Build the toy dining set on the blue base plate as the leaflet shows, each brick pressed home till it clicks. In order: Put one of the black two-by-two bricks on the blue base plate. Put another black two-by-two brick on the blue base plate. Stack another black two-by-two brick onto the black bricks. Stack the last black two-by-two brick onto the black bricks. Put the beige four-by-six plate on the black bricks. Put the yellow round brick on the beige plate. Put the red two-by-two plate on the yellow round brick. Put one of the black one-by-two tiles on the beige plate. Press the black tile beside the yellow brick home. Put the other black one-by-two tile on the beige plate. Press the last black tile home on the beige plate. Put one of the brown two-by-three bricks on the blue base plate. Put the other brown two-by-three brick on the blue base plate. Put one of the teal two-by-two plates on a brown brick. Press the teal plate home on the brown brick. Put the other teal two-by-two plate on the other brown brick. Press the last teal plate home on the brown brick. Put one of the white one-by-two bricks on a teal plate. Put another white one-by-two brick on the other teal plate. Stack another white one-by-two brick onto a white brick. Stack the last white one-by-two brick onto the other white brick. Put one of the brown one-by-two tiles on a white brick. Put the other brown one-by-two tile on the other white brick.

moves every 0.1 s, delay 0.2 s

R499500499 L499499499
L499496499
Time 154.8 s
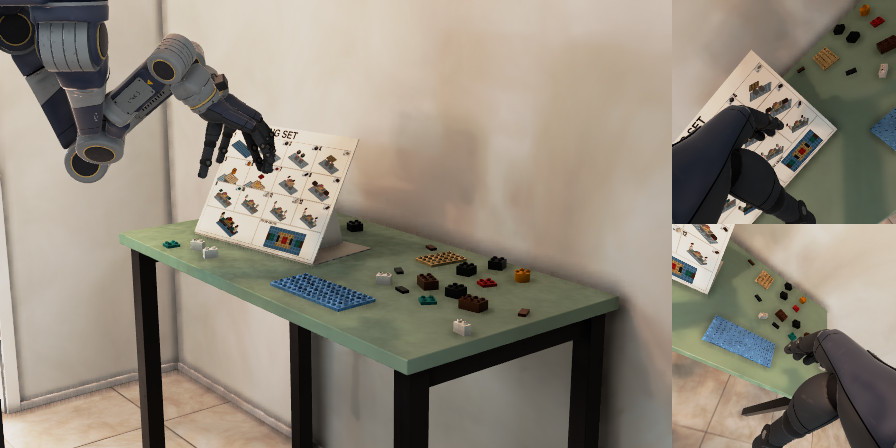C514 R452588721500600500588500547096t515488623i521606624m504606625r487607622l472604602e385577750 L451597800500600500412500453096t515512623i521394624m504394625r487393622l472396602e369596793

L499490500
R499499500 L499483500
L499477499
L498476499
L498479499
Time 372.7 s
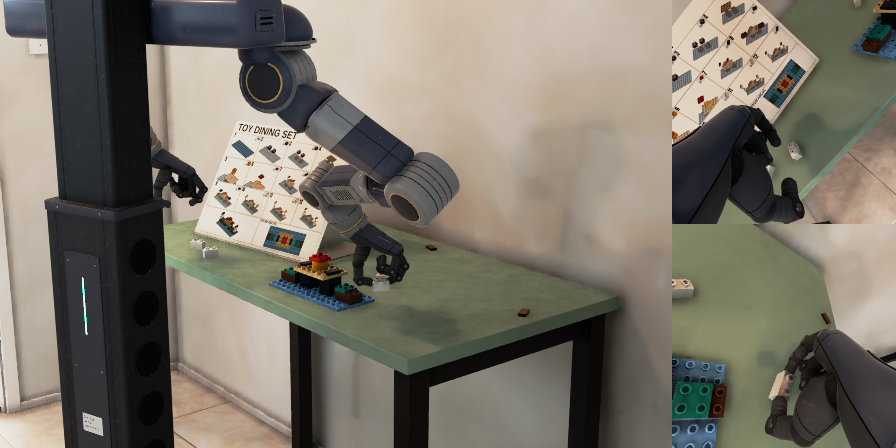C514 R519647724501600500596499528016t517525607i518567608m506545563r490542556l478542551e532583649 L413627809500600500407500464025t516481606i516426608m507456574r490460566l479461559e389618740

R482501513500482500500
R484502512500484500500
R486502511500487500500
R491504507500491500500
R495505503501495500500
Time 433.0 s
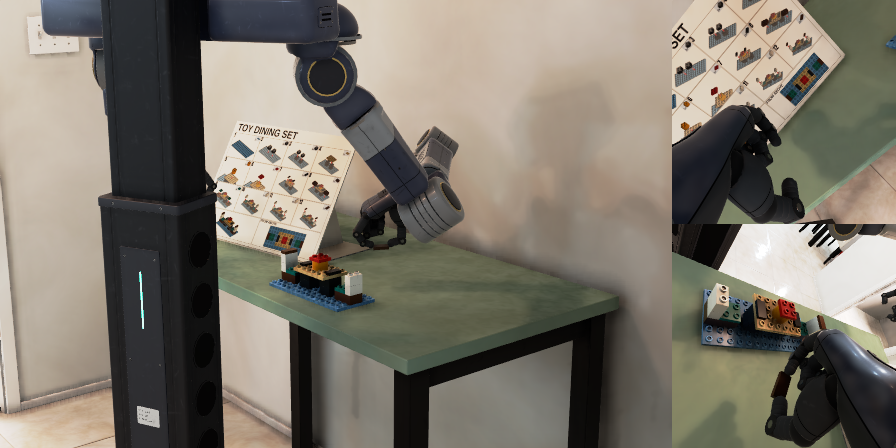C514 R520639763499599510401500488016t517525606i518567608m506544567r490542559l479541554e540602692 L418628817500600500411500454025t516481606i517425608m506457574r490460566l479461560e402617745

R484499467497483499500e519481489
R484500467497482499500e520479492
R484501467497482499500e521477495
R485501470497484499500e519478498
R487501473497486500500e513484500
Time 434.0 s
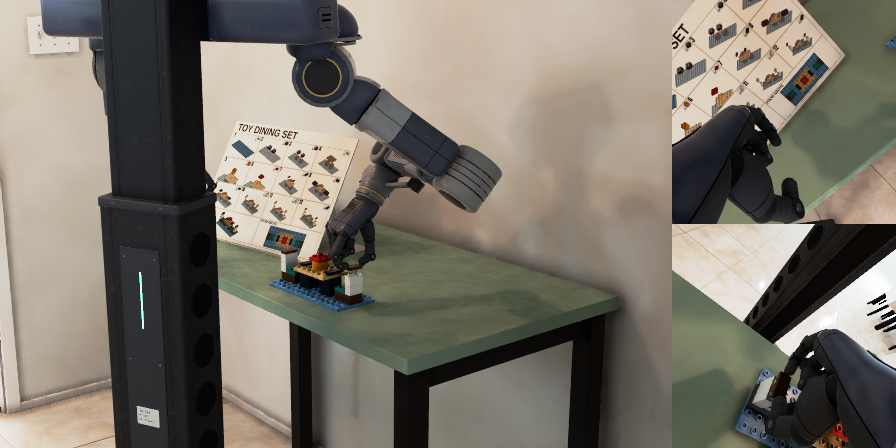C514 R506641733500600500422500438016t517525607i517567608m506544567r490542559l479541554e554586684 L418627817500600500411500454025t516481606i517425608m506457574r490460566l479461560e402617745

hold
R499500501504500500500t500502499i500497498
R499500501507500500500i500496498r499501499l500500499
R500500500505500500500i501496498m500500499
R500501500r500501498
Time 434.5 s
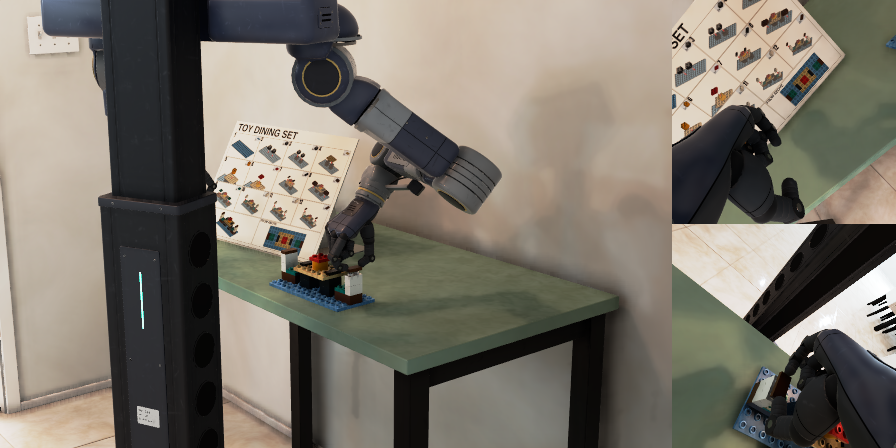C514 R506641734500600505422503438016t517525607i517567607m506544567r490541560l478541555e554587682 L418627817500600500411500454025t516481606i517425608m506457574r490460566l479461560e402617745

R500503500m500500498l501500499
R499503499
R499504499
R500505499
R500505499
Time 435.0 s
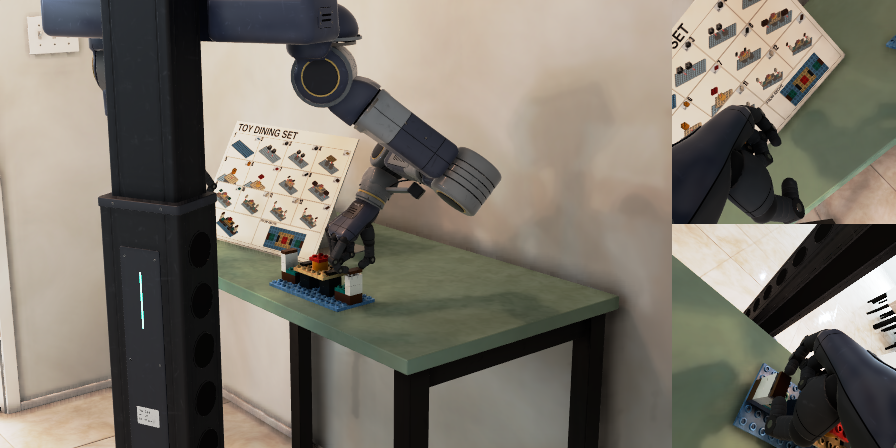C514 R506643734500600507422504438016t517525607i518567607m506544566r490542558l479541553e553587680 L418627817500600500411500454025t516481606i517425608m506457574r490460566l479461560e402617745

R500505499t500503498l500501499
R500504499t500504498i500495498m500500499r499501498
Rt500505498i500494498m500501498l500501499
R499501499i501492498l500500499
R499498499t500506499r500500499l500500499
Rt501507498m500500499
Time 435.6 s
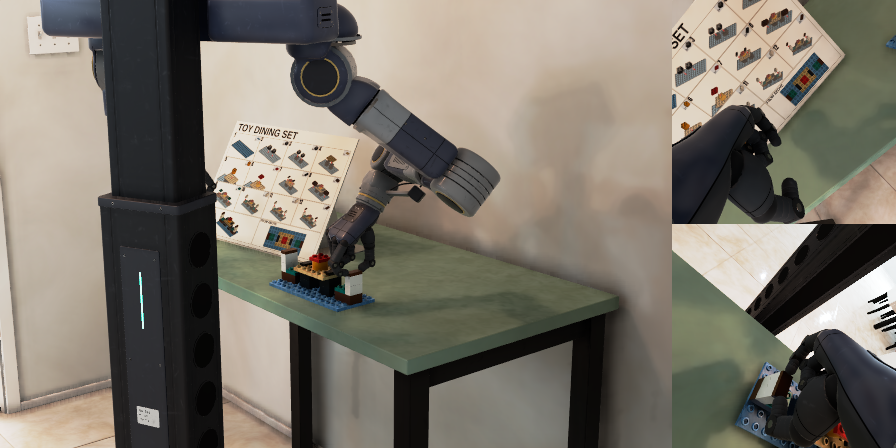C514 R507644734500600507422504438016t517525606i517568607m506544564r490543557l478542552e553587680 L418627817500600500411500454025t516481606i517425608m506457574r490460566l479461560e402617745

Rt500506498
Rt500503498i501495498
Rt500502499i501496499m500500501
Ri500497499
Rt500501500i500499500m500500501
Rt500499500i500501500m500500499
Rt500498500i500502500
Rt499496501i499504500
Rt499494500i499506500m500500501r500500501l500500501
Rt499496499m500499505r500499502
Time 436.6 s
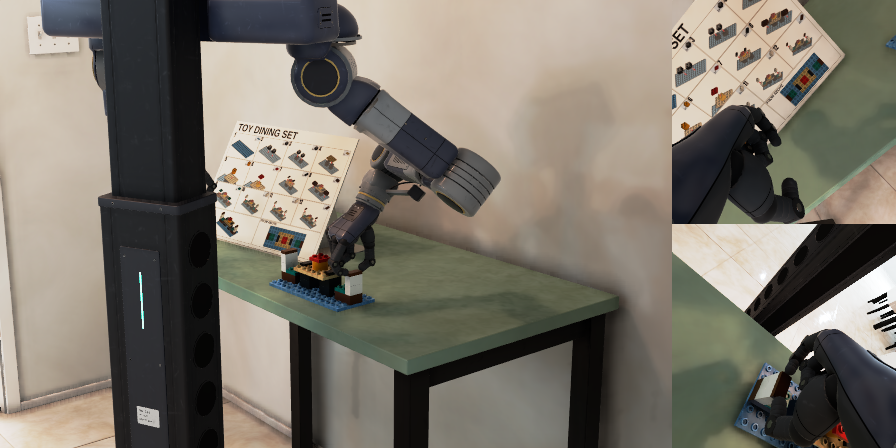C514 R506644734500600507422504438018t517524607i517568607m506545563r490543556l478542551e553587680 L418627817500600500411500454025t516481606i517425608m506457574r490460566l479461560e402617745

Rt500499499m500500506r500498506l501498505
R499498500i500501500m500500506r500499504l500499503
R499491500m500500506l501497504
R500482499t499496500i499505500m500499505r500500502l501498503
R501470498t498490509i498513513l501499503
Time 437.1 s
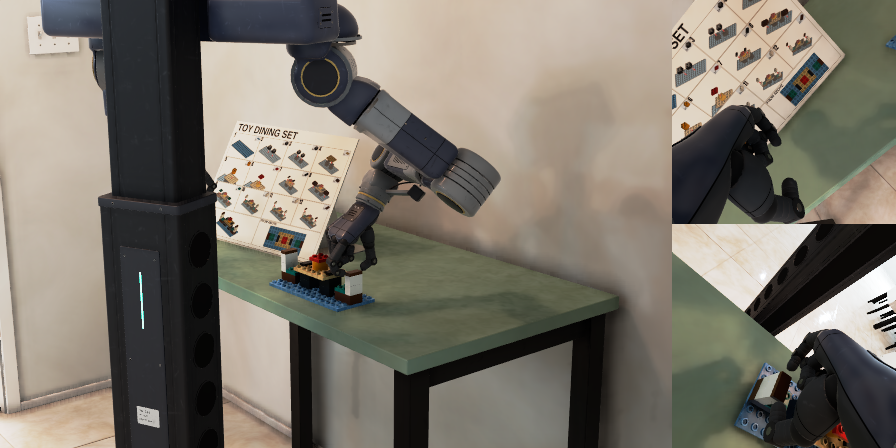C514 R506643734499600507422504438025t517519607i516574608m506545570r490541561l478540555e553587681 L418627817500600500411500454025t516481606i517425608m506457574r490460566l479461560e402617745

R501459496t499486516i499515518r500500502e515479502
R504454490t498486515m500500501r500500502e521466498
R507454483t501490508i501505505r500500502l500501501e520459491
R510464477t501497503i500503501e514460480
R512476474t501498501r500499501l500500501e508462473
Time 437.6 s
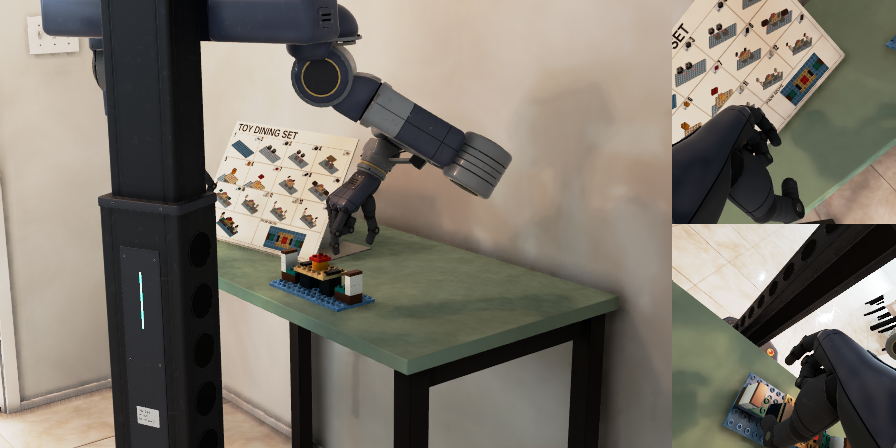C514 R508625732500600508422505438047t515505622i515590625m506544574r490541564l479539558e559578680 L418627817500600500411500454025t516481606i517425608m506457574r490460566l479461560e402617745

R510487478r500499501e502474475
R506495485t499499500
R503499493
hold
hold
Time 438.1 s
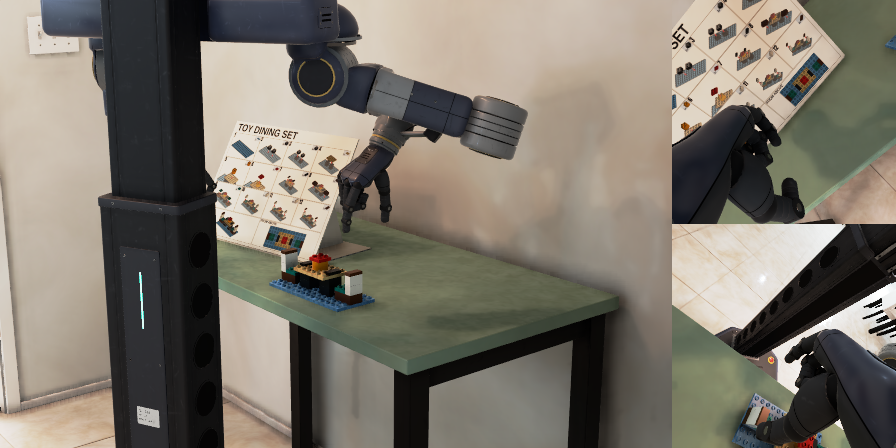C514 R513613721500600508422504438053t516500625i515593626m506544574r490540566l478539560e562562668 L418627817500600500411500454025t516481606i517425608m506457574r490460566l479461560e402617745

R499500499
hold
hold
hold
hold
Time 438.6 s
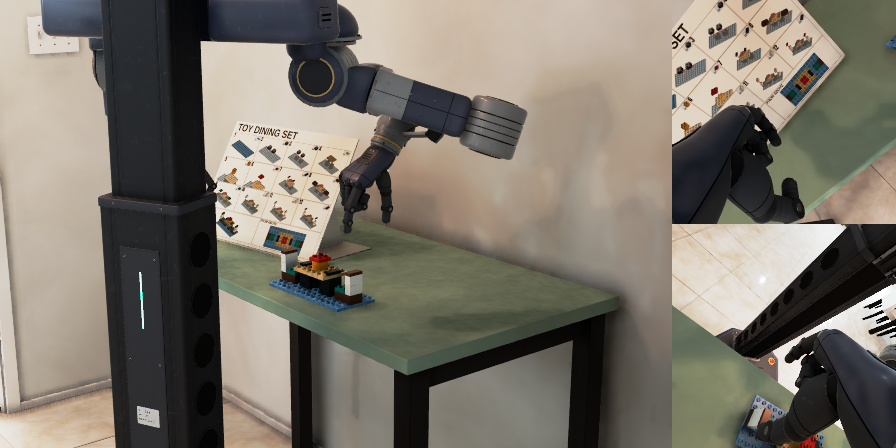C514 R513614720500600507422504438053t515500625i515593626m506544574r490540566l478539560e562562668 L418627817500600500411500454025t516481606i517425608m506457574r490460566l479461560e402617745

hold
hold
hold
hold
hold
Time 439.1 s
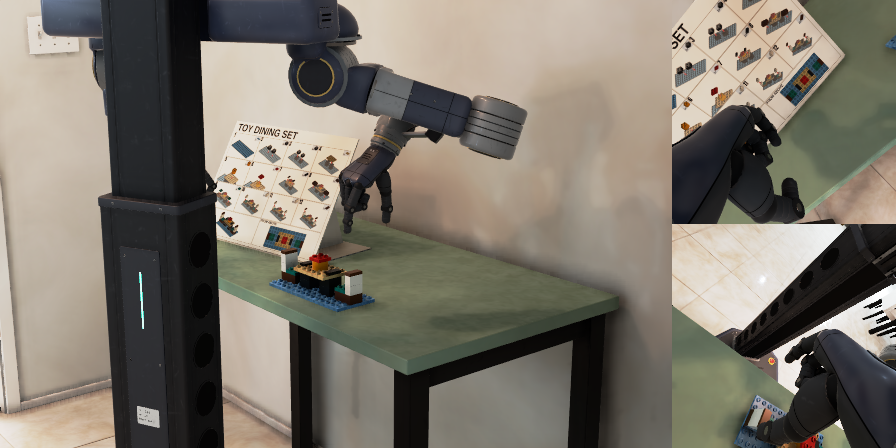C514 R513614720500600507422504438053t515500625i515593626m506544574r490540566l478539560e562562668 L418627817500600500411500454025t516481606i517425608m506457574r490460566l479461560e402617745

done
